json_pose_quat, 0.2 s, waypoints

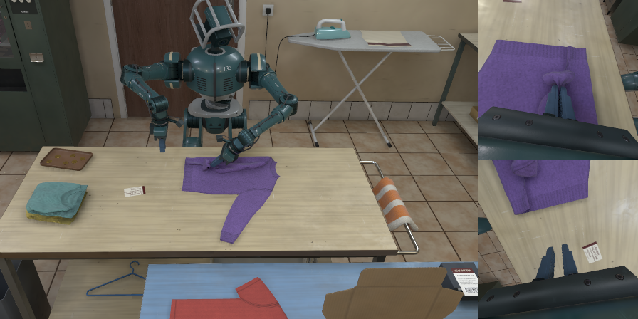R 574 -214 1006, 0 0 -100, 100 1 0, 15. L 535 0 896, -12 -66 -75, -98 17 0, 4. Base. Camera 2067 26 2050, -80 5 -59, 3 100 3
{"right": {"position": [0.574, -0.214, 1.006], "rotation": [0.001, -0.703, -0.711, 0.000], "gripper": 0.015}, "left": {"position": [0.535, 0.000, 0.896], "rotation": [0.274, 0.601, -0.715, 0.228], "gripper": 0.004}, "base": [0.000, 0.000, 0.000]}

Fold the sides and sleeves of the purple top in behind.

{"right": {"position": [0.574, -0.214, 1.007], "rotation": [0.003, -0.703, -0.711, 0.001]}, "left": {"position": [0.537, 0.003, 0.900], "rotation": [0.267, 0.607, -0.715, 0.222], "gripper": 0.002}, "base": [0.000, 0.000, -0.001]}
